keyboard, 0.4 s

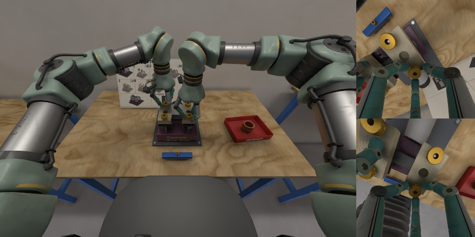R 47 343 360, 0 100 0, 100 0 -8, 35, tips 0 -26 146, 22 12 146, -22 13 146. L -59 344 439, 0 100 0, -100 0 9, 35, tips 0 25 146, 22 -13 146, -22 -13 146. Base. Head 0 45. Camera 529, 0 71 70, 100 0 0

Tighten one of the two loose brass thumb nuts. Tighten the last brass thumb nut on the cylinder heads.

R> e1 x11 thumb 0 7 0 index -6 -3 0 middle 5 -3 0 L> s1 e1 x12 thumb 0 -7 0 index -6 2 0 middle 4 3 0
